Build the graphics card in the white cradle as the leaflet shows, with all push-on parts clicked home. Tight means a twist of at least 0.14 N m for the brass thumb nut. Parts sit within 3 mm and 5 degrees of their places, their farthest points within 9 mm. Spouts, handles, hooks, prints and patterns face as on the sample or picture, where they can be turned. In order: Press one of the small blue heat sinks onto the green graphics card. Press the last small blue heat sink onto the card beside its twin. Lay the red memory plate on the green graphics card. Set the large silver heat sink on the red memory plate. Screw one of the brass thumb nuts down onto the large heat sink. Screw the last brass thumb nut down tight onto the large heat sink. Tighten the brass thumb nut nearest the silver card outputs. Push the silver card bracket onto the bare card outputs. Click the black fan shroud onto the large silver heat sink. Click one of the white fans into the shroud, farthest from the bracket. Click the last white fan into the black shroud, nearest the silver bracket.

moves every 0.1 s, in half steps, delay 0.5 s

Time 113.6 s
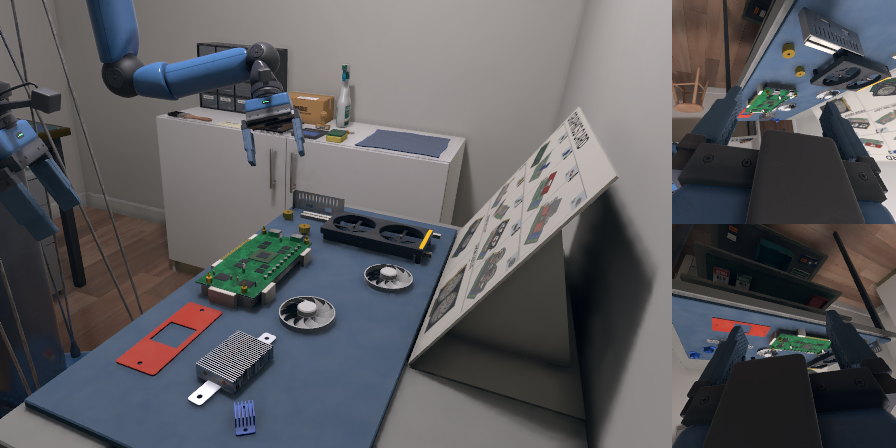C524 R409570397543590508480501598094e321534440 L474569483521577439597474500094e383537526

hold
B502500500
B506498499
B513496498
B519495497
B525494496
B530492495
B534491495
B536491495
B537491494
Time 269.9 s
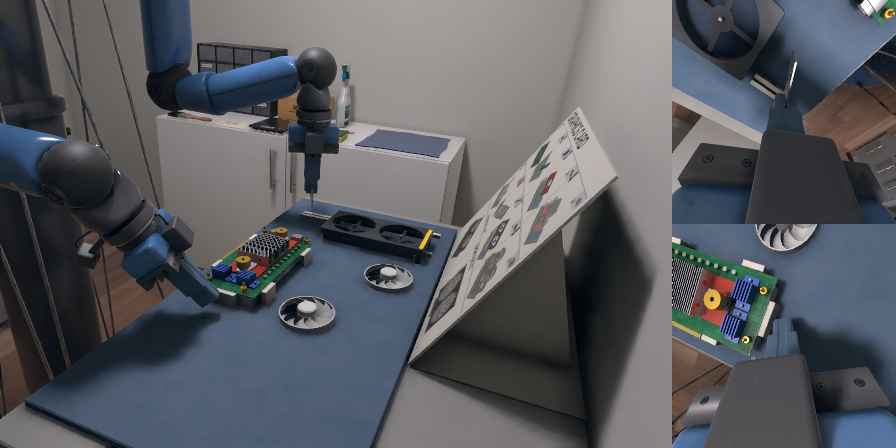C524 R461593387556581519518511402000e355533405 L492581470500600500400500494000e418538496

L496498483500536500500
L494500484500536500500
L494500484500536500500
L496498483499538498500
L496498483499538498500
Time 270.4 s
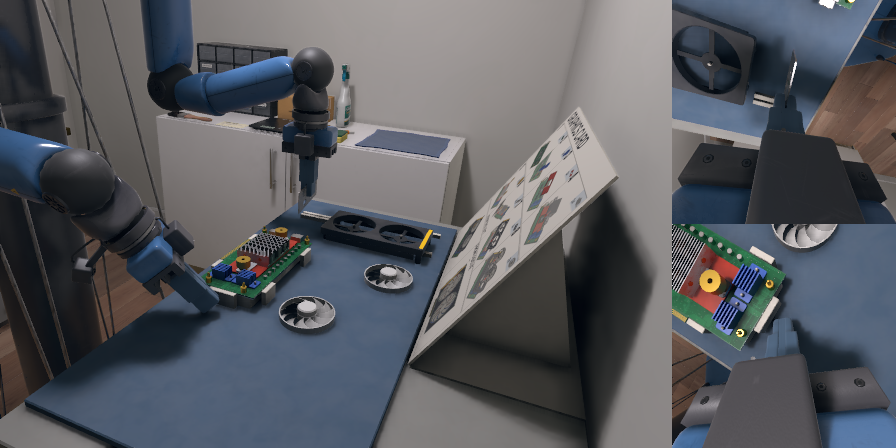C524 R461595387556581519532500405000e355533405 L491580465500600500404500529000e419538496

L494500484500536500500
L494500484500536500500
L496498485500536500500
L496498483500536500500
L496500483500538500500
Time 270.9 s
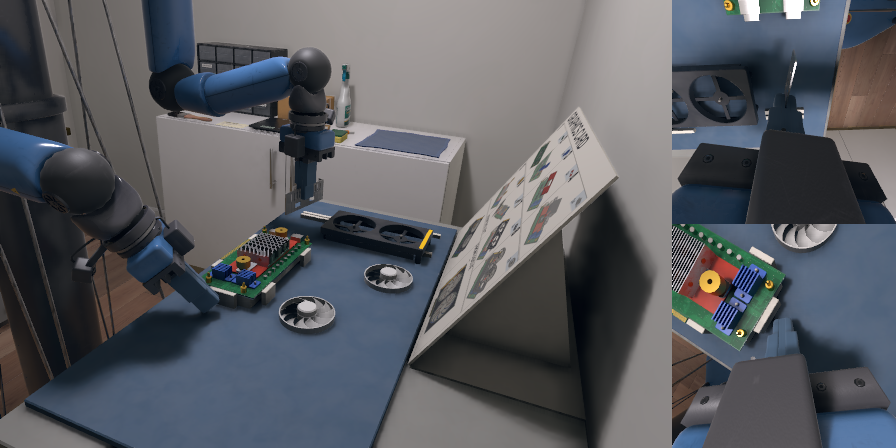C524 R461595387556581519532500405000e355533405 L490580460500600500421500561000e420538496

L494500484500538500500
L494498484500536500500
L494498484498536501500
L494498484498536501500
L496500483500536500500
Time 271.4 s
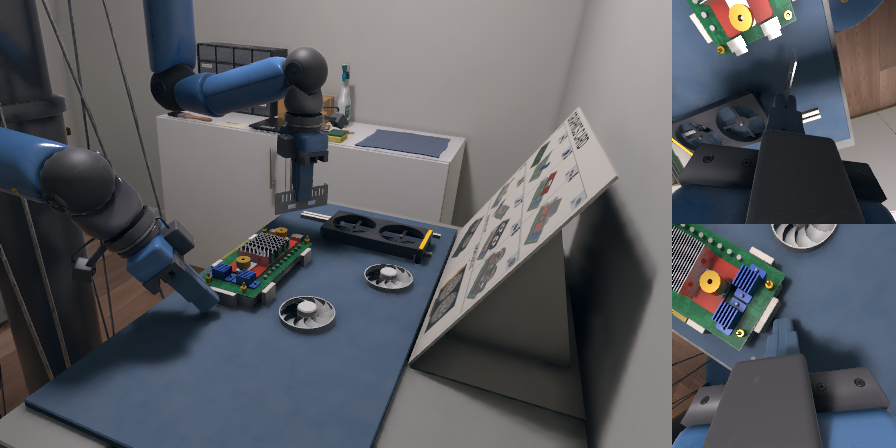C524 R461595387556581519532500405000e355533405 L488580456500600500447500585000e421538495

L496500483500538500500
L496500483500538500500
L494500484500536500500
L494504484500536500500
L494506484500536500500
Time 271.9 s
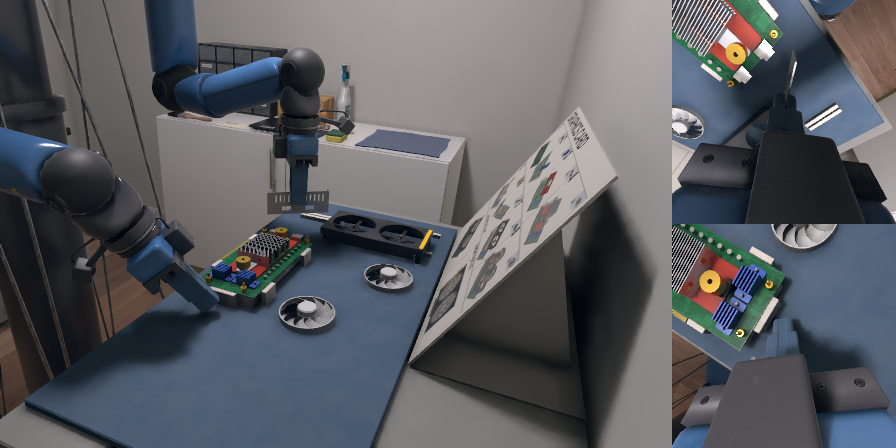C524 R461595387556581519532500405000e355533405 L487580451500600500480500598000e422538495

L496510485499534498500
L497516487499528498500
L496526493500518500500
L499534496500510500500
L499528498
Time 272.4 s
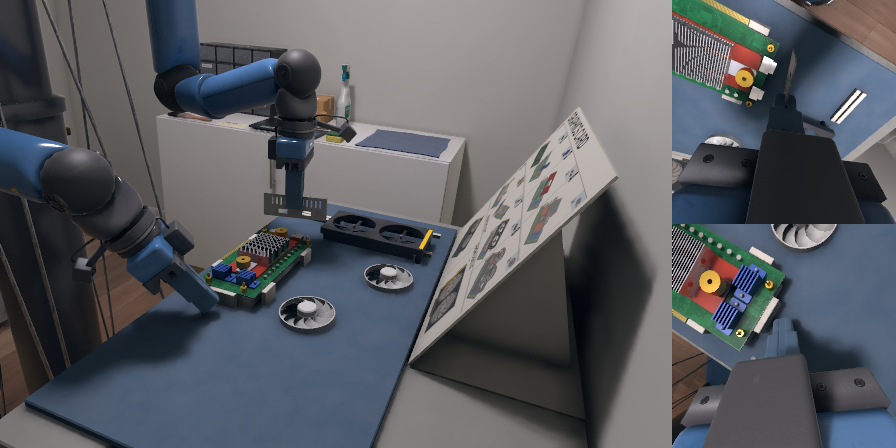C524 R461595387556581519532500405000e355533405 L485581446500600500516500599000e423538494

L500516500
L500506500
hold
hold
R500500503 L496500495
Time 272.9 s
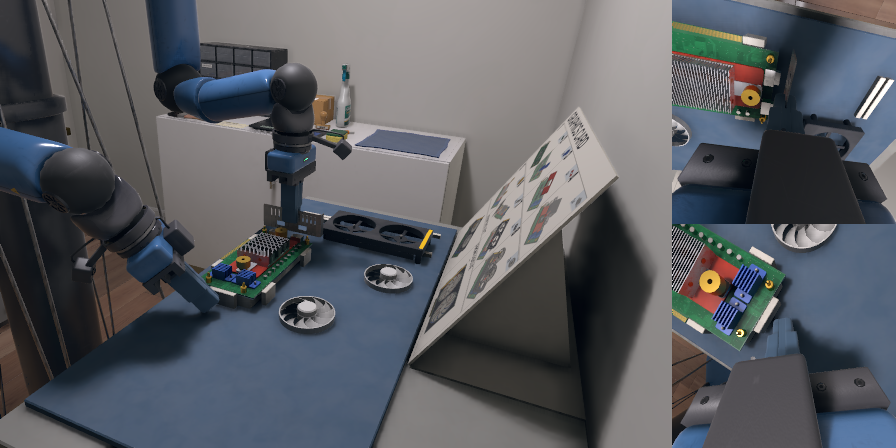C524 R461595387556581519532500405000e355533405 L485587444500600500538500593000e423538494

R502500506 L492500491
R502500506 L494498489
R504500507 L495498488
R503500510 L494500487
R505498512 L494498484498500501500
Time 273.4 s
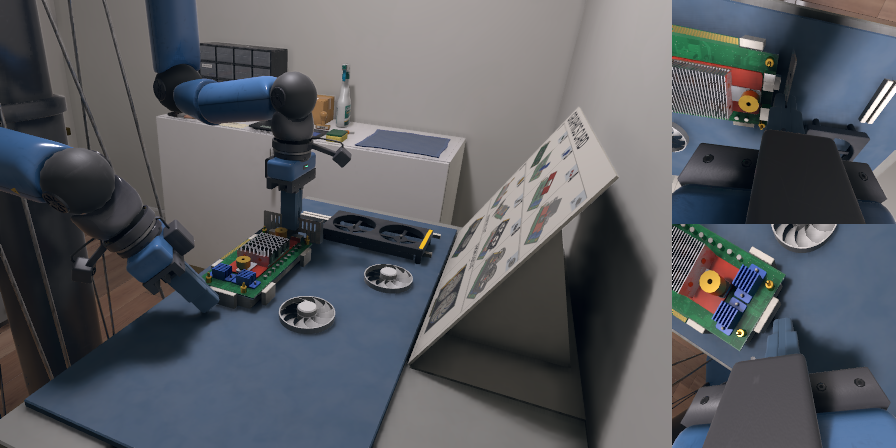C524 R461595387556581519532500405000e355533405 L485589443500600500538500592000e423538494

R506498513500498500500 L494498484
R507498515 L493498482
hold
hold
R506500513 L495500488
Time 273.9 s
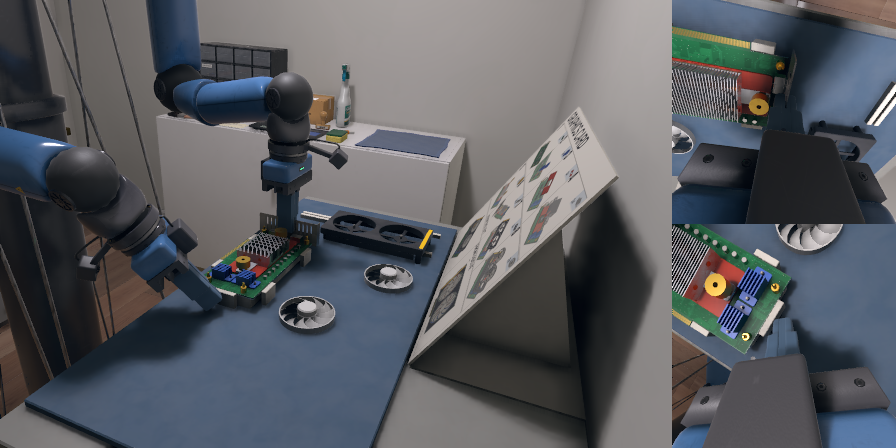C524 R462595389556581519531500405000e355533404 L483589441500600500538500593000e423538493

R505500509 L496500493
R502500506 L499500496
R501498502 L499498498497502503510
L499498498498500501507
R500498500
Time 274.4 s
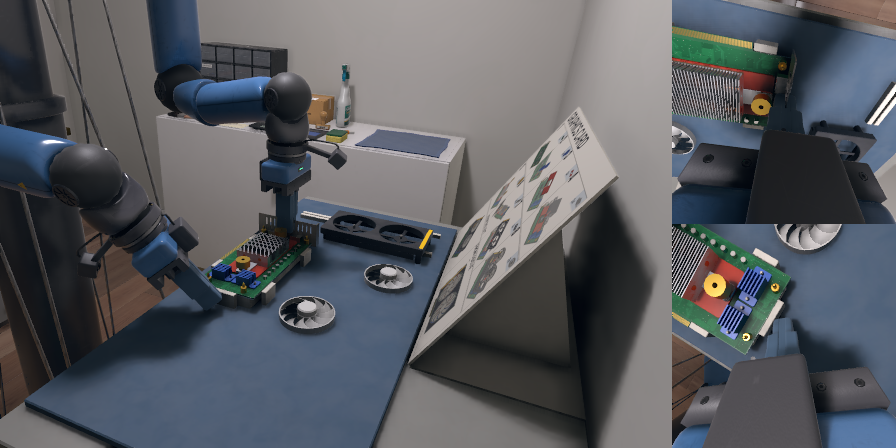C524 R462595389555582516531498405000e355533403 L483589440501600501538499593000e424538493

hold
hold
hold
hold
hold
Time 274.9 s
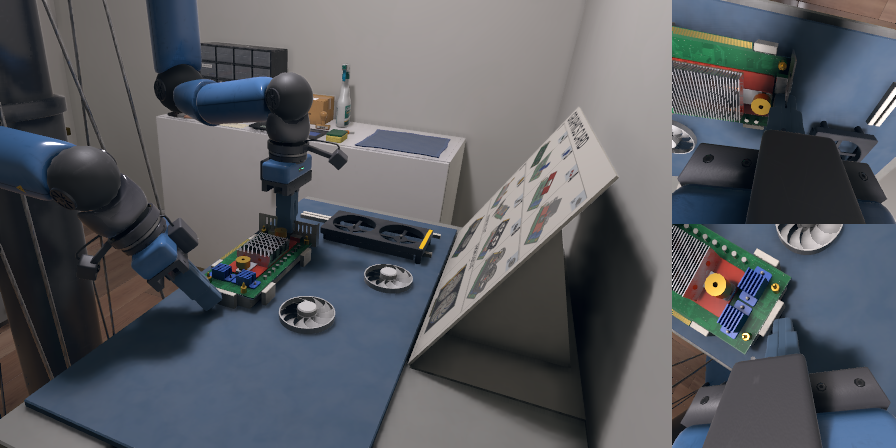C524 R462595389555581518532500405000e355533404 L483589440500600500538500593000e423538493

R500490500 L500488500
R503476497500502500500 L501474502
R511462488501510504500 L504460502498496501500
R523454478501518507540 L511456504497488503527
R536454468501526510540 L522466505493478504500
R545458457499530511540 L529480507491470505500
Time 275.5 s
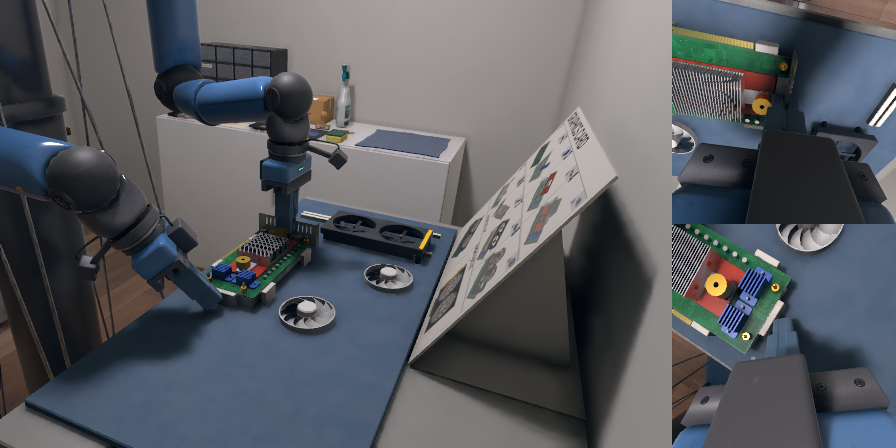C524 R462594389556581519532500405000e355533404 L483588440500600500538500593005e424538493

R550464453499534511540 L532490507492466506500
R548470455499536508540 L533496509491464508500
R547472456498536507500 L533500509491464508500
R542474457498534507500 L532502507491466508500
R534478466498528504500 L532502507492466509500
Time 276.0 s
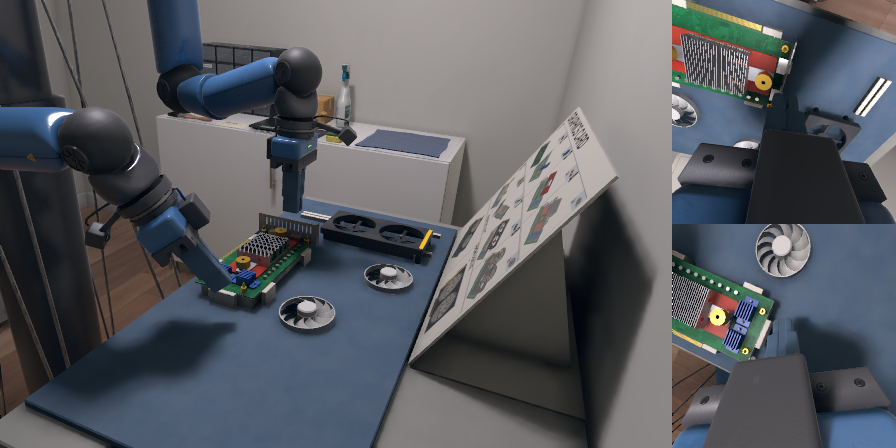C524 R468583383553584511517502401000e359535402 L486579441498600495526505596005e425538492

R528484474498522501500 L532502507492466509500
R519490482498514501500 L532502507492466509500
R509494490498508501500 L530502508493466511500
R505496496 L530502508493466511500
R500498500 L533502509493466511500
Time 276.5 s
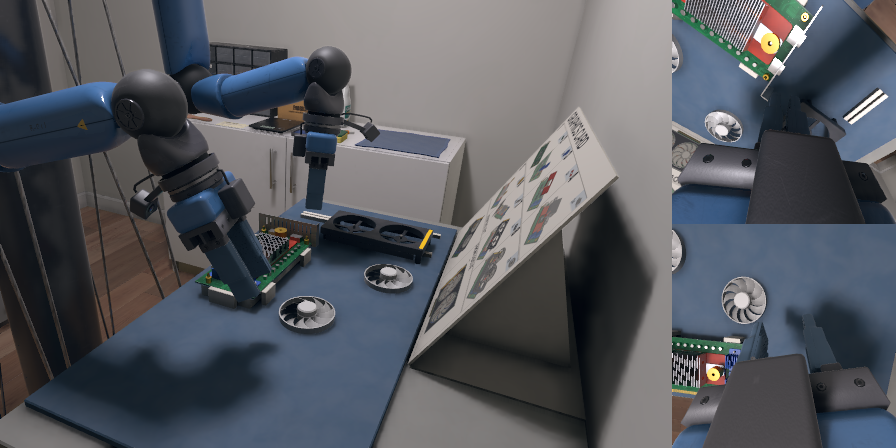C524 R481575371547588493484501401043e376538396 L495578443494599485492514599016e430537490

L533502509493466514500
L532502507493468514500
L532504507494468515500
L533502509494468515500
L532502510494468515500
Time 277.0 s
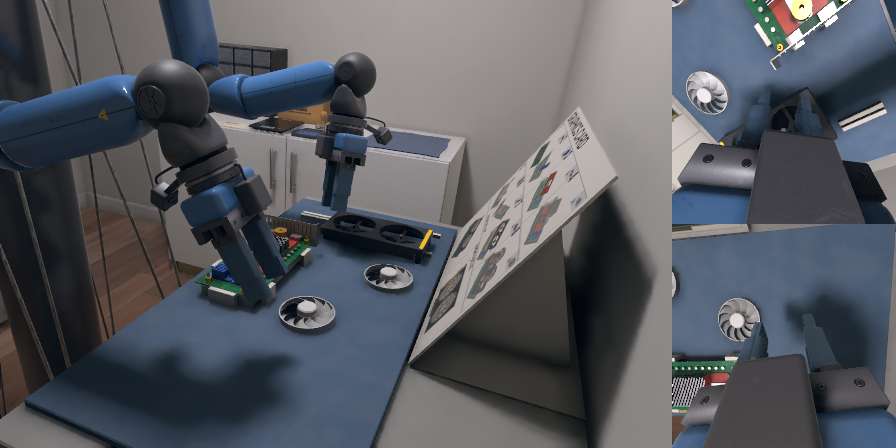C524 R484573367545588488474500403043e382538395 L504579445490596476459518589032e436536489

L530502508496468517500
L532502507496468517500
L532504507496468517500
L529506507496470517500
L528506508497474515500
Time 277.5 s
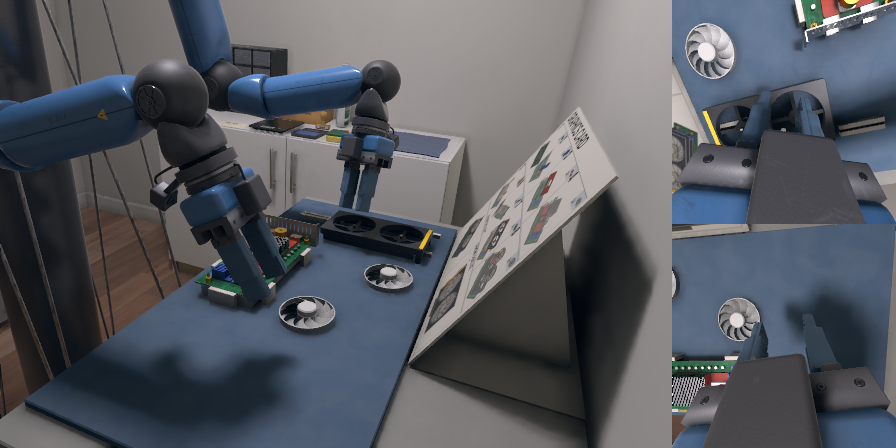C524 R484573367545588488474500403043e382538395 L514580448485593466431515570032e445535488

L521508506497480513500
L514512504498486507500
L506514501500494503500
L500510500
L500506500
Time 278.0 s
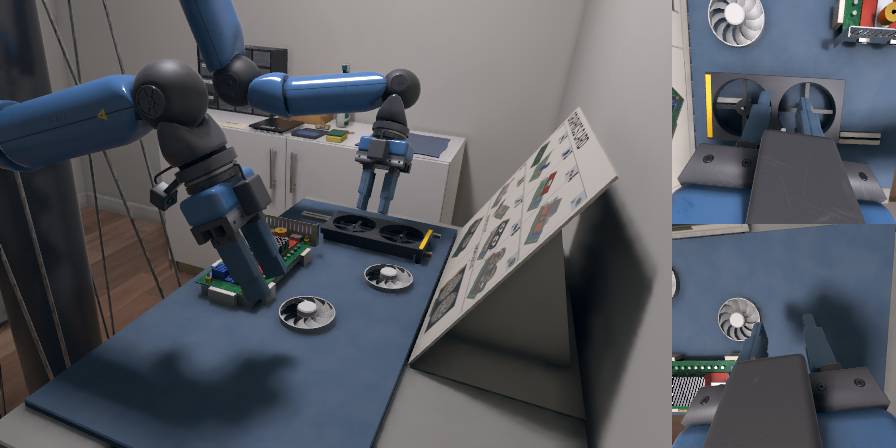C524 R484573367545588488474500403043e382538395 L522581450482588457411504546032e453532489

L500502500
hold
hold
L500508500
L500520500
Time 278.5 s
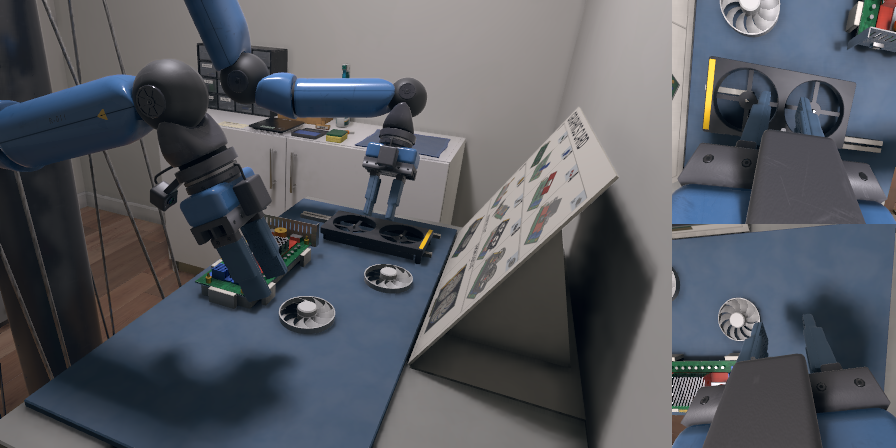C524 R484573367545588488474500403043e382538395 L525585450481587455408500539032e457531489

L498528501
L501528502500498500500
L501522502
L500514500
hold
hold
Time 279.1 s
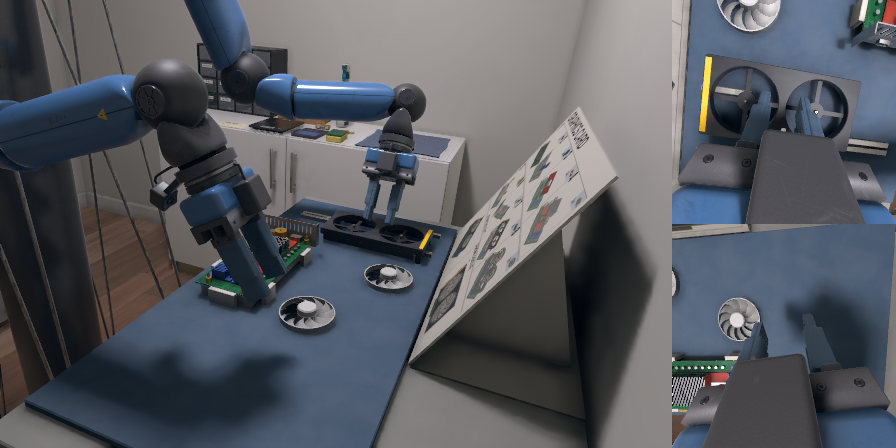C524 R484573367545588488474500403043e382538395 L525588450481587455408500539032e457530489

L500500500500500500468
hold
hold
hold
hold
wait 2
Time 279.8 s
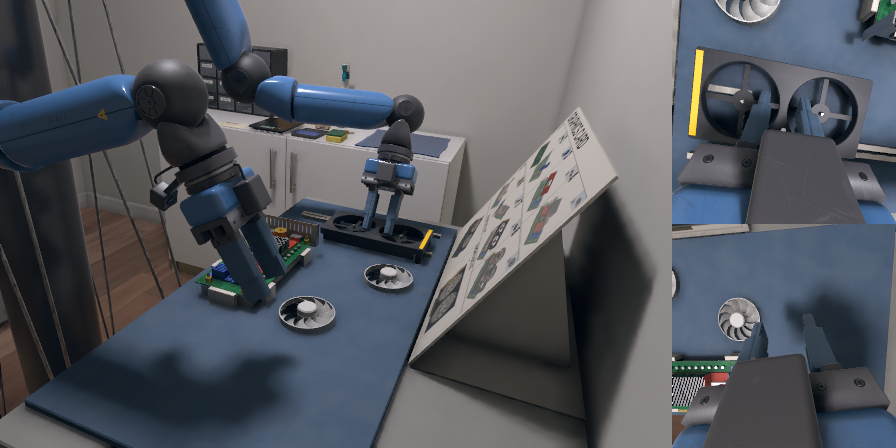C524 R484573367545588488474500403043e382538395 L525592450481587455407500538032e458530489

hold
L498484501
L498468501
L499448498
L497432497500498500500
L484426487500486500500
L468430477498474501500
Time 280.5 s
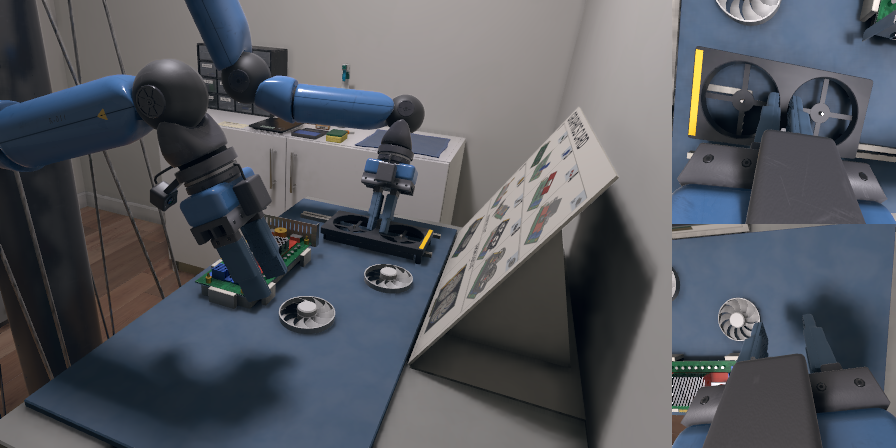C524 R484573367545588488474500403043e382538395 L525592450481587455407500538014e458530489

L460452471498468501500
L459476469498464501500
L458492468498462501500
L459498469500462500500
L459500469500464500500
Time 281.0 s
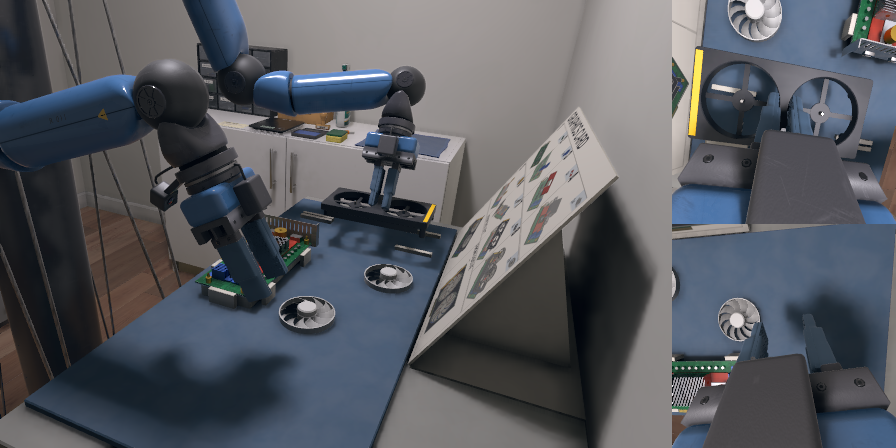C524 R484573367545588488474500403043e382538395 L524577449484587454406500533014e454532489

L459500469500464500500
L457500471500462500500
L457500471498462501500
L457500471497462500500
L459498472500462500500
